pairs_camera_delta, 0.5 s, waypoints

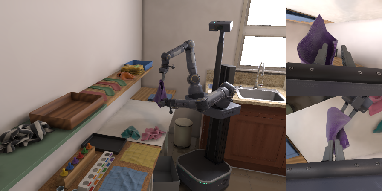R 190 -149 2014, -9 93 36, -47 28 -84, 4. L 172 72 2043, -45 1 89, -88 15 -45, 32. Base. Camera 1670, 1 -94 -33

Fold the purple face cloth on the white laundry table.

R: position x=+0 y=+0 z=+0 rotation rx=+0.0 ry=+0.1 rz=+0.1 grip=-4 | L: position x=+0 y=+0 z=+0 rotation rx=+0.0 ry=-0.1 rz=+0.1 grip=-32 | base forward=+0 left=+0 turn_left=+0.0
